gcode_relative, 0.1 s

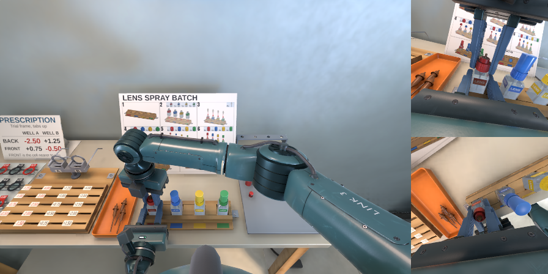R 401 157 883, -1 0 -100, -23 -97 1, 24. L 402 158 850, 100 1 -8, 1 -100 0, 31. Base. Head 0 40. Camera 114 0 1362, 76 0 -64, 0 -100 0

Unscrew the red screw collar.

T1 G91 G1 X-0.6 Y0.1 Z0.4 A0.5 B-0.2 C11.6 S16.0
T2 G91 G1 X0.0 Y0.0 Z0.0 A0.0 B0.0 C0.0 S21.3
